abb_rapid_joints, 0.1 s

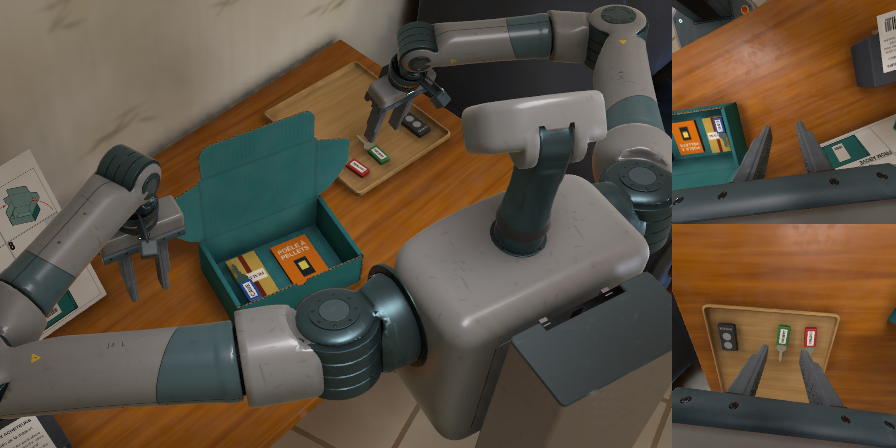R joints 83 43 -93 106 -110 76 -122, 648 -211 94, 24 3 -97, -14 99 0, 52. L joints 79 71 -74 131 90 -96 60, 441 362 183, 0 0 -100, 0 100 0, 40. Torso joints 697. Base. Camera -455 596 1420, 54 -35 -77, -49 -87 5
T_ROB_R: MoveAbsJ [82.6,42.5,-92.9,105.6,-109.6,75.9,-122.3], vmax, fine, tool0;
T_ROB_R: g_MoveTo 51.8;
T_ROB_L: MoveAbsJ [78.6,70.8,-74.4,131.0,90.0,-95.9,59.8], vmax, fine, tool0;
T_ROB_L: g_MoveTo 40.0;
Set_torso [696.9];
Set_base [0.0,0.0,0.0];

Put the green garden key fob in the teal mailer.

T_ROB_R: MoveAbsJ [81.3,42.7,-93.3,104.6,-111.2,74.2,-123.3], vmax, fine, tool0;
T_ROB_L: MoveAbsJ [78.6,70.9,-74.4,131.0,90.0,-95.9,59.8], vmax, fine, tool0;
Set_base [0.1,0.0,0.0];
